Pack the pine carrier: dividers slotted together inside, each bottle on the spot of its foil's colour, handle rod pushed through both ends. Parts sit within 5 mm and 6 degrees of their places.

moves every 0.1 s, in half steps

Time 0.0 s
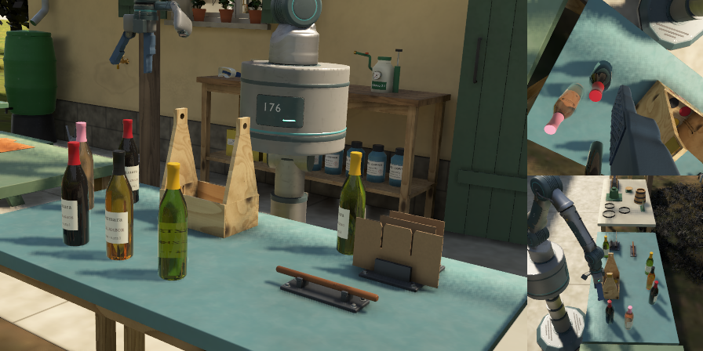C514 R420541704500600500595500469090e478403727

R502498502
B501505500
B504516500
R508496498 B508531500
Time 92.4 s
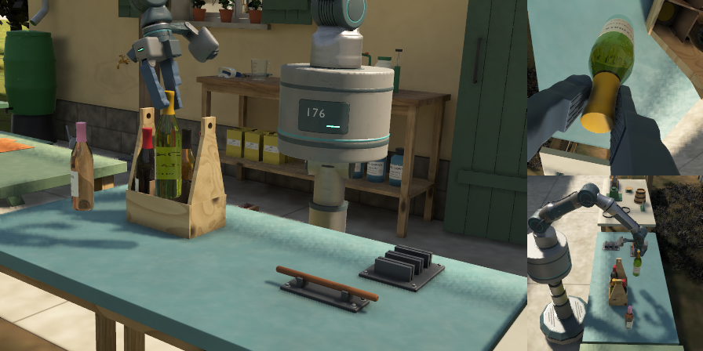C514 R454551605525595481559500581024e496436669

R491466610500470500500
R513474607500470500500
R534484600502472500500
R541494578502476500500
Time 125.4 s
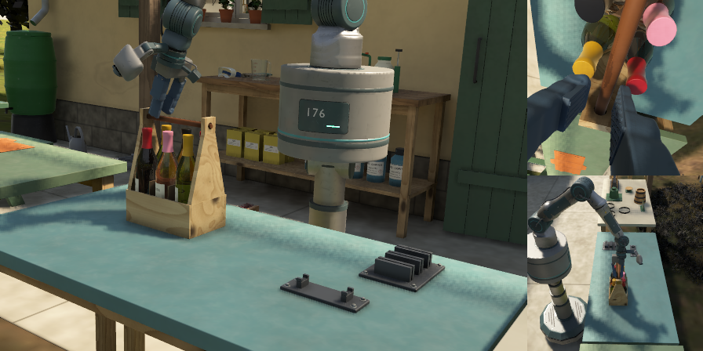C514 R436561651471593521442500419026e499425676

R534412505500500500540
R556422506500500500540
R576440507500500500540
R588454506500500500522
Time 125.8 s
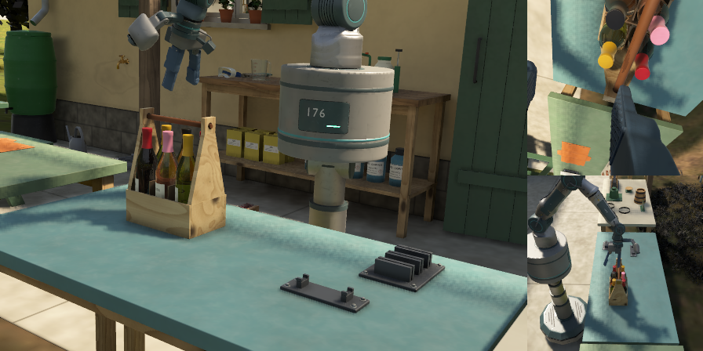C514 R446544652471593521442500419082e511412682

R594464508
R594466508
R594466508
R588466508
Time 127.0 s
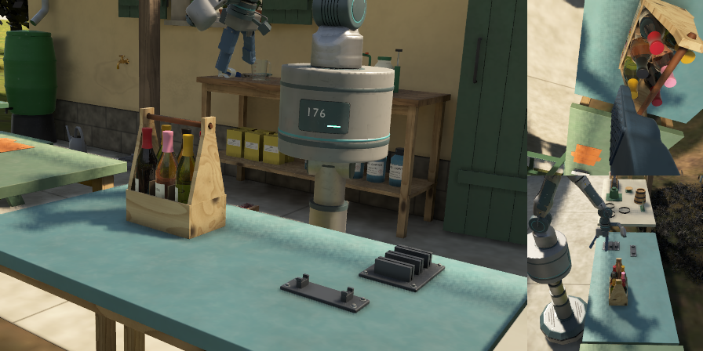C514 R477533654471593521442500419090e531399690

hold
hold
hold
hold
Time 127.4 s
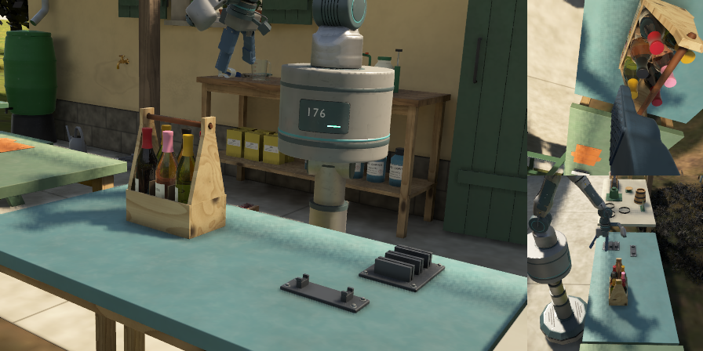C514 R477533654471593521442500419090e531399690

done
